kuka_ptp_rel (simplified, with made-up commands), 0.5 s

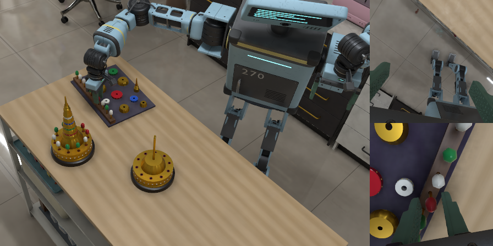R joints 117 96 -108 91 -91 78 -96, 340 -640 66, 0 0 -100, 100 2 0, 29. L joints 8 143 43 108 144 -90 45, 364 233 427, 0 0 -100, 0 -100 0, 110. Torso joints 451. Base. Camera 1525 57 1356, -67 -17 -72, -34 94 9

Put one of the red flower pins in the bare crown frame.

R: PTP_REL {A1 -0.03, A2 -0.09, A3 -0.06, A4 -0.08, A5 0.05, A6 -0.05, A7 -0.03}
R: GRIP(0.0)
